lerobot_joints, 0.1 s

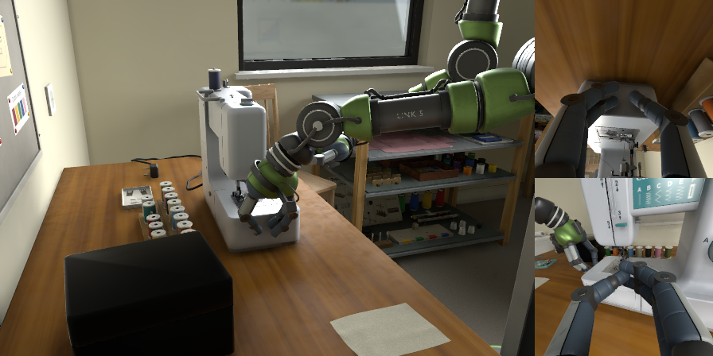R joints 30 -5 68 84 -95 -25, 498 -200 138, 89 46 -7, 46 -89 0, 0, tips 0 0 142, 12 2 145, -12 2 145. L joints -22 15 65 -8 -37 -139, 597 -18 66, 5 -34 -94, 99 13 0, 13, tips 0 16 145, 12 -15 147, -12 -14 146. Torso joints 728. Base. Camera 721 726 433, -16 -93 -34, -99 17 0
{"right_j1.pos": 29.8, "right_j2.pos": -5.4, "right_j3.pos": 68.2, "right_j4.pos": 84.0, "right_j5.pos": -95.1, "right_j6.pos": -25.3, "right_grip.pos": 0, "right_thumb_x.pos": 0.0, "right_thumb_y.pos": -0.2, "right_thumb_z.pos": 142.2, "right_index_x.pos": 11.5, "right_index_y.pos": 2.3, "right_index_z.pos": 144.7, "right_middle_x.pos": -11.5, "right_middle_y.pos": 2.3, "right_middle_z.pos": 144.5, "left_j1.pos": -21.6, "left_j2.pos": 15.5, "left_j3.pos": 65.4, "left_j4.pos": -8.3, "left_j5.pos": -37.3, "left_j6.pos": -138.7, "left_grip.pos": 10, "left_thumb_x.pos": 0.0, "left_thumb_y.pos": 15.7, "left_thumb_z.pos": 145.3, "left_index_x.pos": 11.5, "left_index_y.pos": -14.6, "left_index_z.pos": 146.8, "left_middle_x.pos": -11.5, "left_middle_y.pos": -14.3, "left_middle_z.pos": 146.5, "t1.pos": 728.2, "forward.pos": 0.0, "left.pos": 0.0, "turn_left.pos": 0.0}

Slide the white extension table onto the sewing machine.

{"right_j1.pos": 29.8, "right_j2.pos": -5.3, "right_j3.pos": 68.1, "right_j4.pos": 84.0, "right_j5.pos": -95.1, "right_j6.pos": -25.4, "right_grip.pos": 0, "right_thumb_x.pos": 0.0, "right_thumb_y.pos": 17.9, "right_thumb_z.pos": 130.5, "right_index_x.pos": 11.5, "right_index_y.pos": -13.8, "right_index_z.pos": 136.1, "right_middle_x.pos": -11.5, "right_middle_y.pos": -13.2, "right_middle_z.pos": 136.2, "left_j1.pos": -22.4, "left_j2.pos": 16.3, "left_j3.pos": 64.2, "left_j4.pos": -9.3, "left_j5.pos": -37.1, "left_j6.pos": -137.3, "left_grip.pos": 11, "left_thumb_x.pos": 0.0, "left_thumb_y.pos": 16.2, "left_thumb_z.pos": 145.9, "left_index_x.pos": 11.5, "left_index_y.pos": -14.2, "left_index_z.pos": 147.2, "left_middle_x.pos": -11.5, "left_middle_y.pos": -14.4, "left_middle_z.pos": 146.5, "t1.pos": 728.2, "forward.pos": 0.0, "left.pos": 0.0, "turn_left.pos": 0.0}
